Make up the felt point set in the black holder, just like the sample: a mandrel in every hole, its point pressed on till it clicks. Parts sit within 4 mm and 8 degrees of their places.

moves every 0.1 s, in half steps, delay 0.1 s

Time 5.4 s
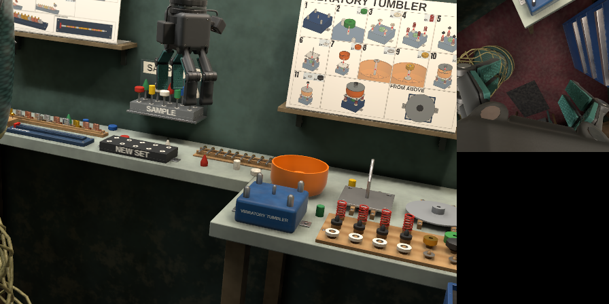C518 R484558510500600500547500412112e432423586

hold
Re496492491
Re491482473
Re486474463
R498498499500500500460e485474460
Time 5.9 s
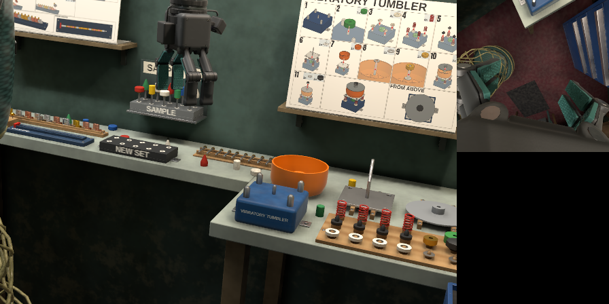C518 R484558510500600500547500412112e431419581

R499502513501498498460e482478472
R503508533502494494460e479486489
R506514558502490489460e470488502
R507520583501486487460e460484503
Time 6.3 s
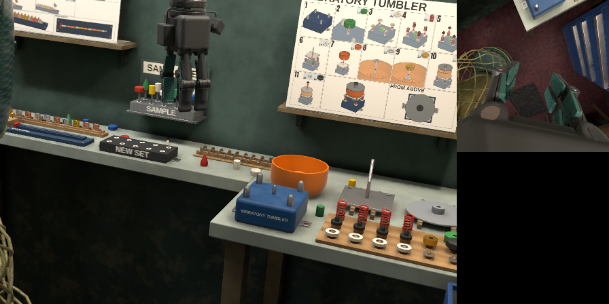C518 R485560517504600501551499414050e426416578

R507522597504482483462
R507524604505480482500
R507526604505482482500e469476471
R508528607505482482500e482474450
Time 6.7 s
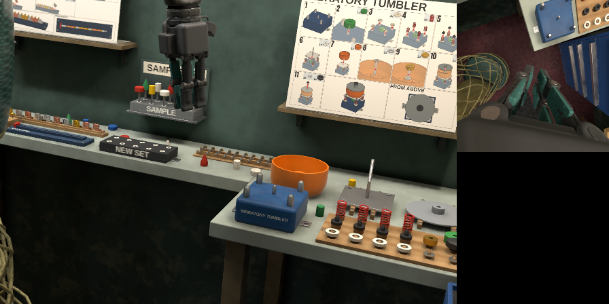C518 R487566539516599504561493421012e418412577

R508528607505480482500e499472423
R509526605507480481500e520474394
R508520585507484485500e532480390
R503512554504490490500e531488406
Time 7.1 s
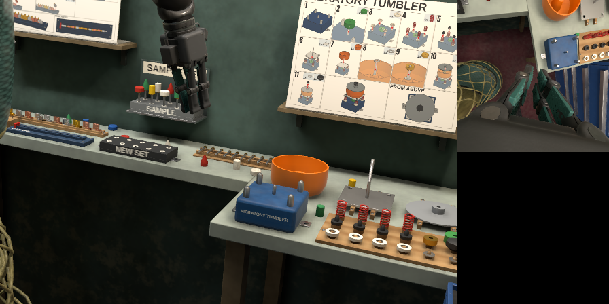C518 R488571560527596509570487430012e421408561

R504506535503492492500e526494433
R501504529503494495500e519500467
R501506529502496497500e499506532
R501506532503494495500e483516591
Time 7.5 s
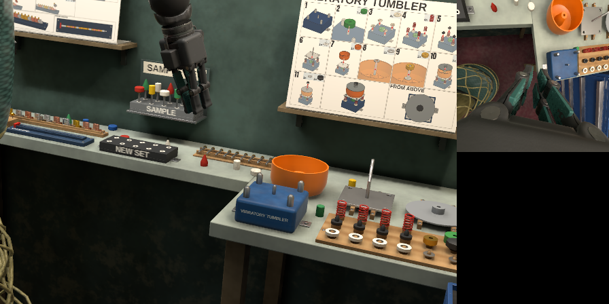C518 R489573567531594512572485433012e424408557

R502506534502494494500
R503510547502492494500e483524594
R507520571501486491500e485534606
R509528594501482491500e489538600
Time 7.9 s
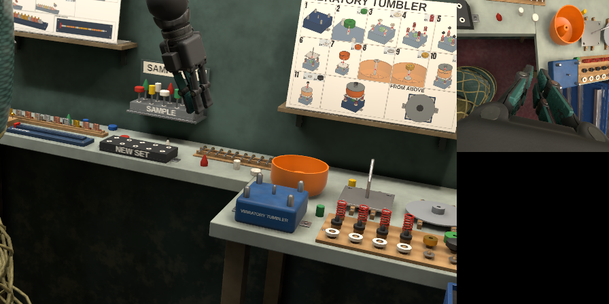C518 R490576578535593515576481438012e420413578

R509532605499482494500e505532567
R506532606497484498500e525524528
R507534601495484504500e547518497
R507536597493484512500e577516461
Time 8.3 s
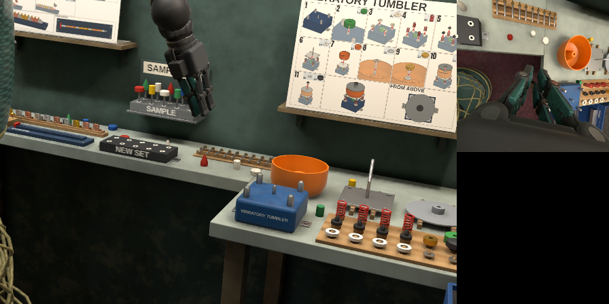C518 R491583600534593516583479448012e425419587

R508536592492486516500e610518423
R508534588491488518500
R506536587488488523500
R506538591487488525500e649582422
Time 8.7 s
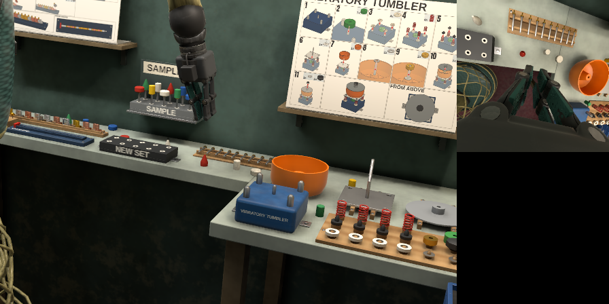C518 R492591620520598511590487458012e453427569

R506538591486488526500e625594461
R504534588485488524500e599594489
R501528565491492518500e566574504
R501524536496496510500e537548512
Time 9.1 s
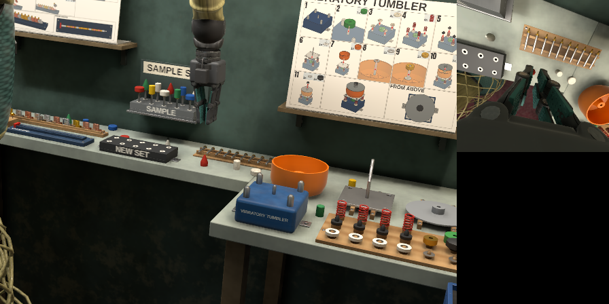C518 R493598638502600501594498466012e474446565

R499520516500496504500e520528510
R500518507e511516509
R501512503500500500500
hold
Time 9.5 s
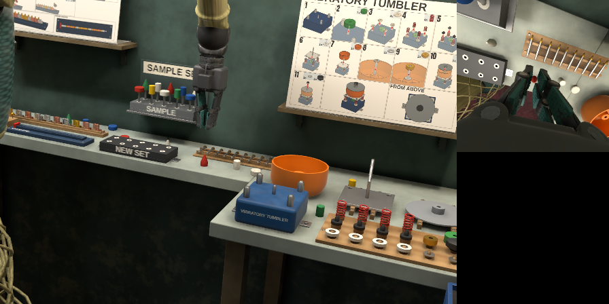C518 R494602640500600500595500467012e477450567

hold
R498498499
hold
hold
hold
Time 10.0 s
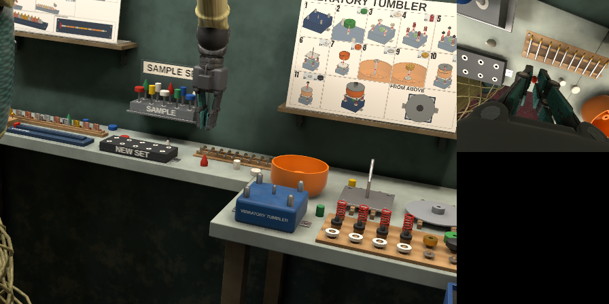C518 R494602640500600500595500467012e477450567

R501508517501500503500
R504520535
R507536556502500504500
R506542573501500506500
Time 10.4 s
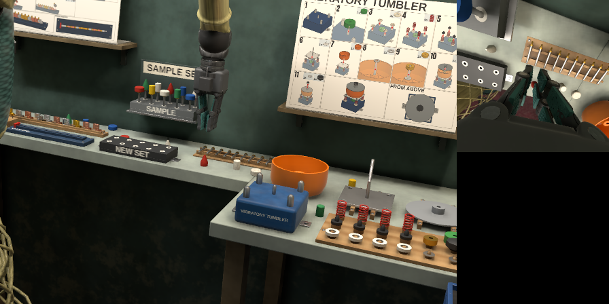C518 R494606647498600501595502467012e479456572

R506544577503500507500
R505540570504500505500
R505534548502500504500e516548527
R501526529e512534515
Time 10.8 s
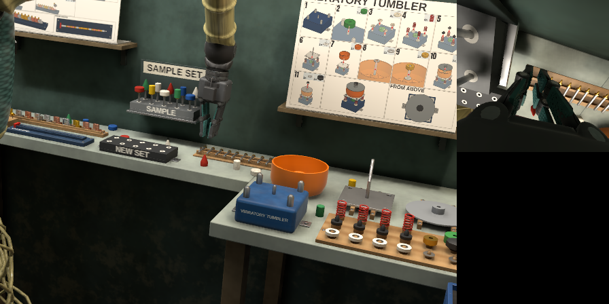C518 R496615661494600501594506467012e483469580

R499520513
R498516506
R499510502
hold
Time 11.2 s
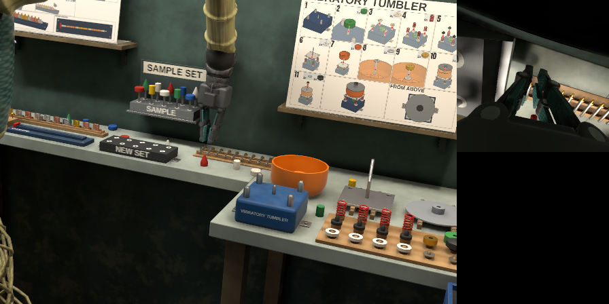C518 R495619663494600502594507467012e484472582

hold
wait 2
R499508502
R501516503
R501520503
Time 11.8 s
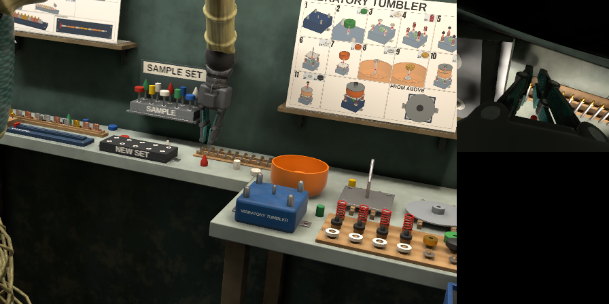C518 R495620663494600502594507467012e485473583

R499516502
hold
R500502500
R500500500500500500488
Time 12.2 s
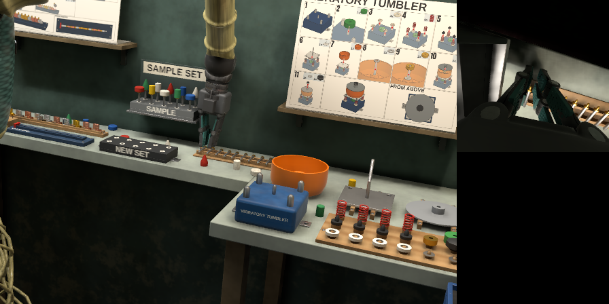C518 R495622663494600502594507467012e485474584

hold
hold
hold
hold
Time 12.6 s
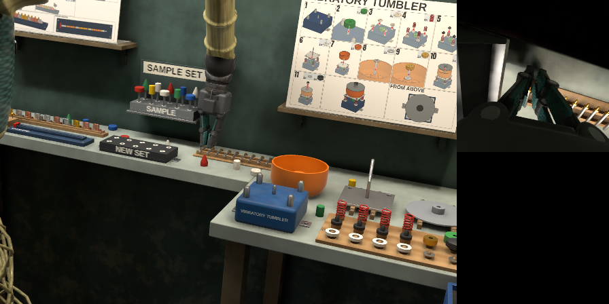C518 R495622663494600502594507467009e485475584

hold
R500486500
R501468498503500499500
R498452489510498499500
R491440477518496497500
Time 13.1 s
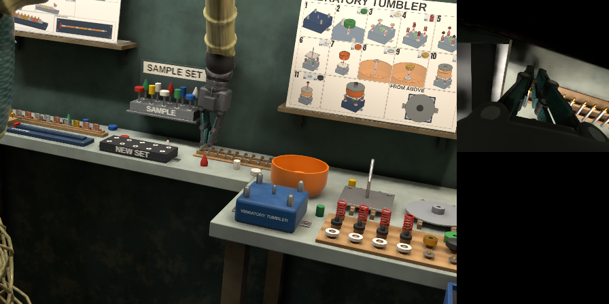C518 R496618663494600504594507468009e484470580

R486428465527496496500
R482420458534494495500e496430391
R478422456536494495500e498438380
R477432457538494496500e494448390
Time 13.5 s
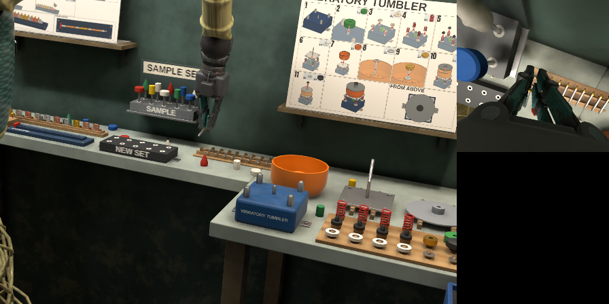C518 R492603655497597525596510473009e483455560

R476450463538494496500e490460411
R472466473537492495500e490470434
R469484478538492493500
R467496481538494493500
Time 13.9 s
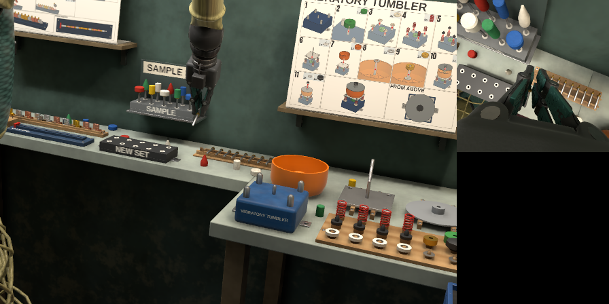C518 R487593648499586551598512482009e479447546

R464504482538494496500e491492511
R466506483538494496500e505508508
R466506483539494494500e520524494
R467506481538494493500
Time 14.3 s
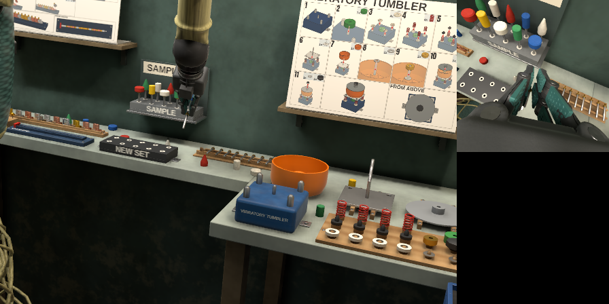C518 R479593644499569573599512490009e479447548

R467508481538494493500
R469508485539492494500
R474510488539492494500
R479512489539492494500
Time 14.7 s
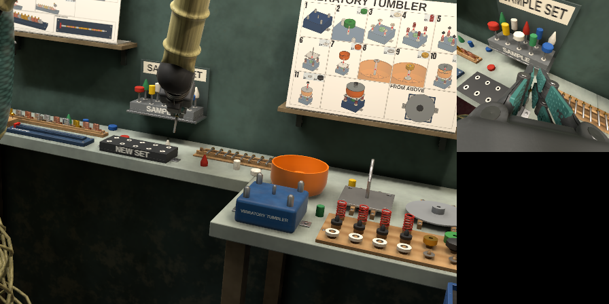C518 R473594640498546589600509498009e490461540

R484514492539494494500
R489516495539494494500
R494518498538494493500
R497518498535494494500
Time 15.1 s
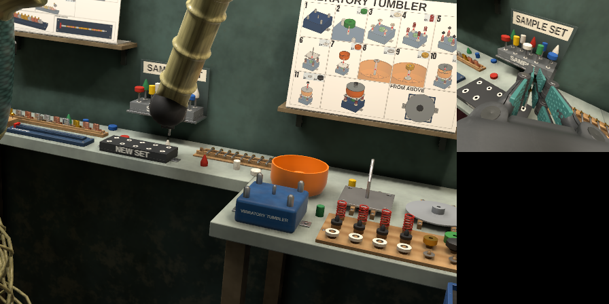C518 R469597639495519598600505504009e501482533

R498518499527494496500
R498520499519496496500
R497520501511498498500
R500518500
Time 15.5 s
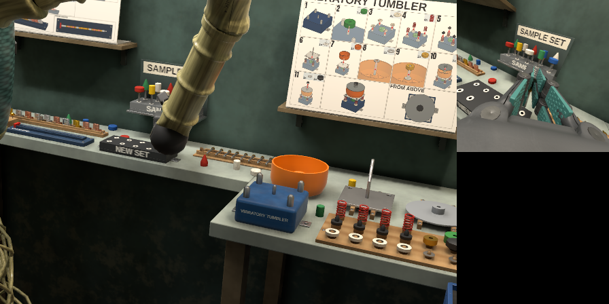C518 R469601638492501600600500508009e505496531

R500512500
R500504500500500500500
R499500502
hold
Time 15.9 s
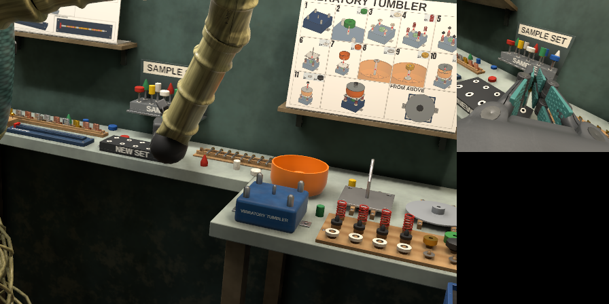C518 R469603638491500600600500509009e505498532

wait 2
R500502500
R499506502
R501510503
R501512503
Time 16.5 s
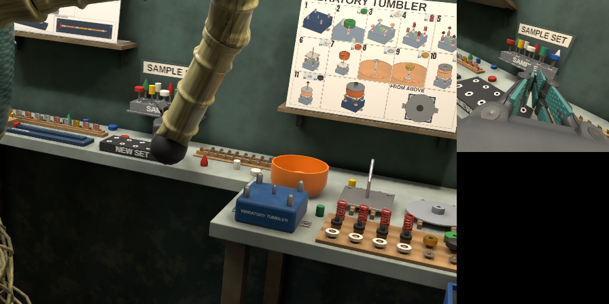C518 R469604639492500600600500508009e505499532

R499512502
R497510501
R498510499
R500512500
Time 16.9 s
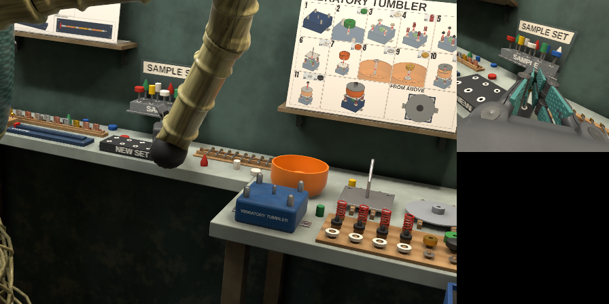C518 R469606639492500600600500508009e506501533

R500512500
R499510502
R499510502
R500512500
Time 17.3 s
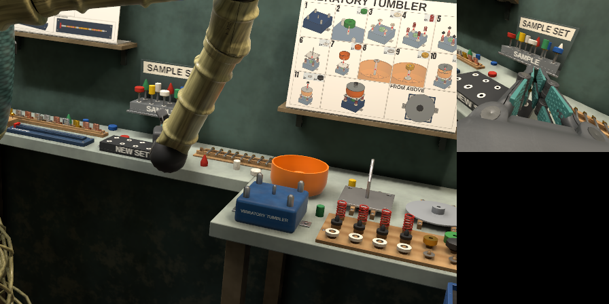C518 R469609639491500600600500509009e506503534

R500510500
hold
hold
hold
hold
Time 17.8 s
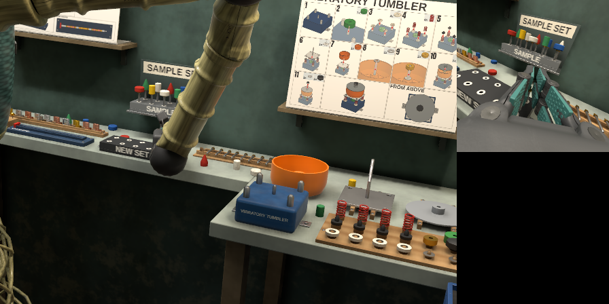C518 R469610639492500600600500508009e507504535

R500500500500500500510
R498500499500500500504
R498498499
R501492487
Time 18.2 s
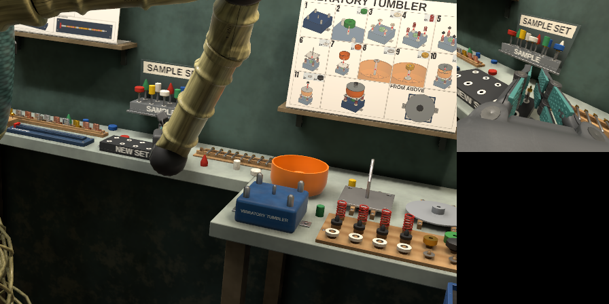C518 R469610638492500600600500508013e507504534

R503488476497500501500
R507492478487502501500
R510498488476506504500
R512502496469506504500
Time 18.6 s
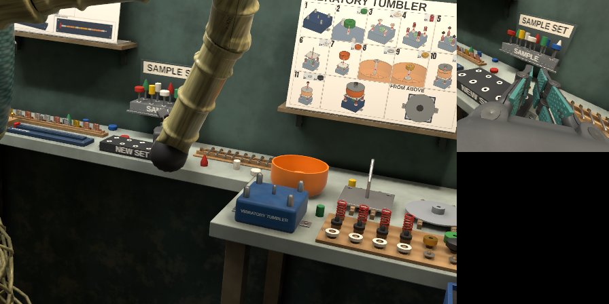C518 R471609634494509599600502506013e505497532

R515506498465506504500
R515506498462508504500
R517506496461508506500
R517506496461508506500
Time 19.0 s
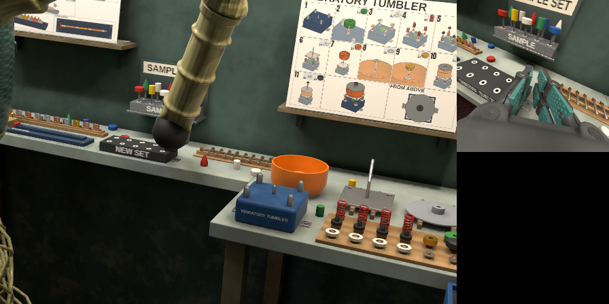C518 R474610633498535594600507500013e499480538

R515504498462508504500
R516504501462508504500
R519506503462508504500
R521506511462508504500
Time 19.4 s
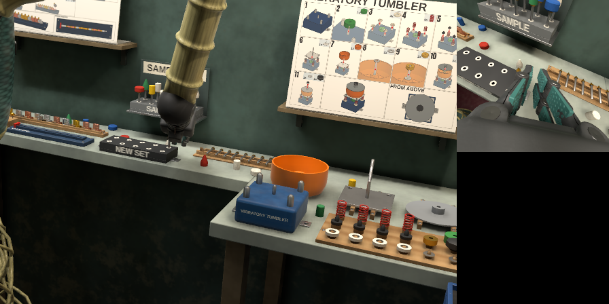C518 R478612633501559581599509492013e491464549

R524504518461508506500
R526504526462508504500
R530504531460508503500
R532504539460508503500
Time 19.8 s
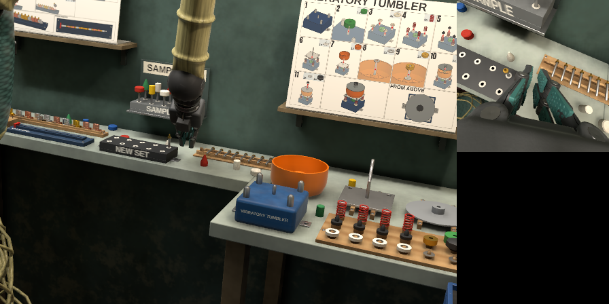C518 R484613638503580560598508483013e480454564

R535504546462508504500
R536504549462508504500
R537504547462508504500
R536504549462508504500
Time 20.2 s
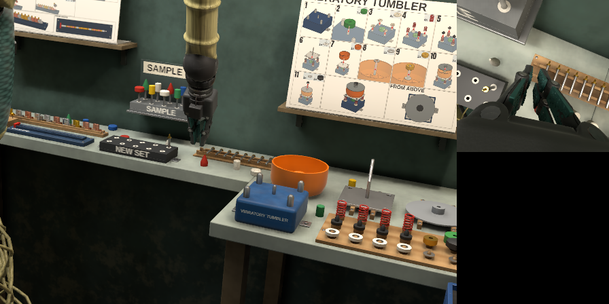C518 R491614648503594535597506475013e477454573

R534504547464508505500
R532504546464506505500
R532504544466506505500
R525508535475506503500
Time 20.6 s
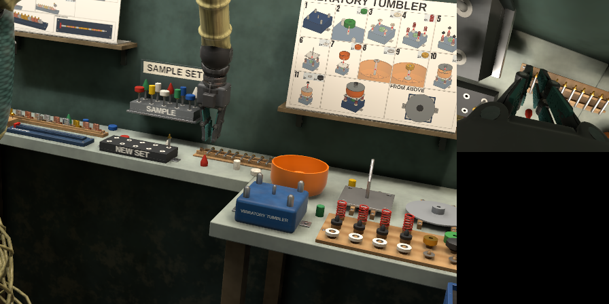C518 R499615658501600509595502469013e477461584

R516510524483504501500
R507512511490502501500
R502516504
hold
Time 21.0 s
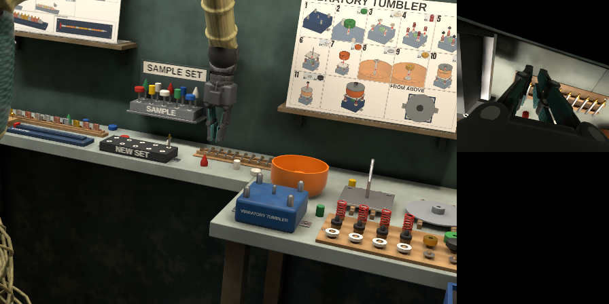C518 R501617661500600500594500467013e477466590

hold
hold
R500500500
hold
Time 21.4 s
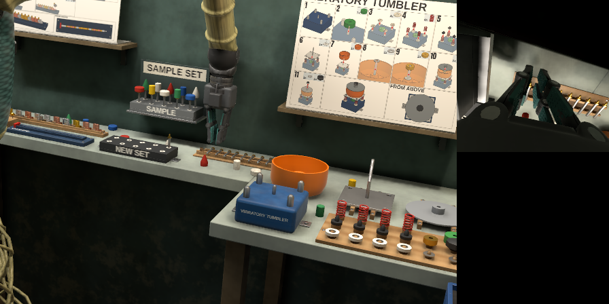C518 R501618662500600500594500467013e477466590

hold
hold
R498508499
R498518499
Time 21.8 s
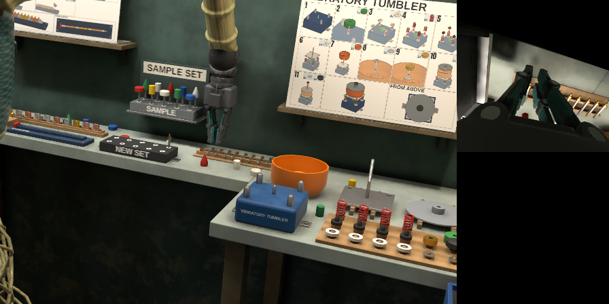C518 R501619661500600500594500467013e477467590

R498524499
R500520500
hold
hold
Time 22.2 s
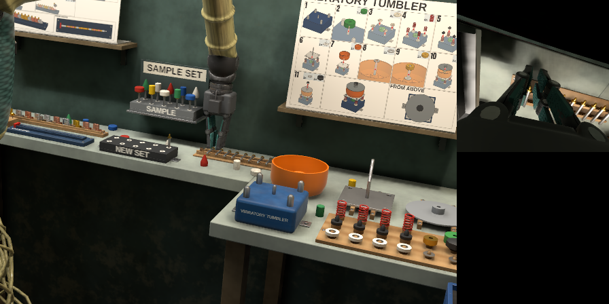C518 R501623661500600500594500467013e477469592

R497500501500500500487
hold
R500500500
hold
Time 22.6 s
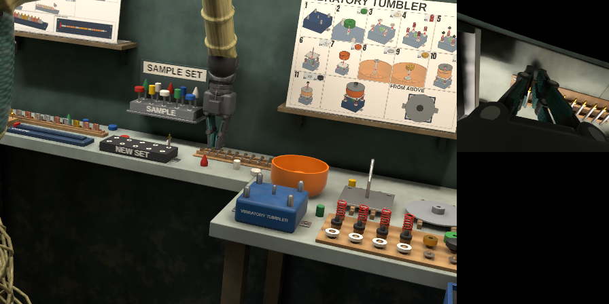C518 R501623661500600500594500467009e477469592

hold
hold
R500484500
R498470499501500498500
R495458490508498498500
